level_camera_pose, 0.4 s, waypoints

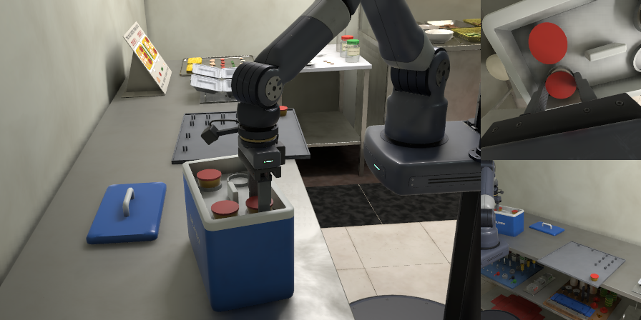R 16 453 855, -1 100 0, -26 0 97, 49. Base. Camera 629, -2 39 92, 100 4 0
R504613464499600500474500597049 B500500500

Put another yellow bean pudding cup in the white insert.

R504613464499600500474500597062
